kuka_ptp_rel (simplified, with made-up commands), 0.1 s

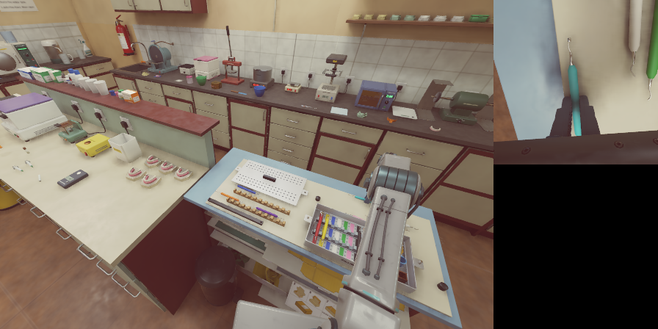R joints 21 66 -10 53 10 62 -102, 683 -289 20, 0 0 -100, -95 30 1, 10. Torso joints 553. Base. Camera 7 165 725, 75 14 -64, 18 -98 0

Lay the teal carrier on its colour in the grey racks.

PTP_REL {A1 -0.02, A2 -0.71, A3 -0.01, A4 0.09, A5 -0.11, A6 0.61, A7 0.06}
GRIP(0.0)
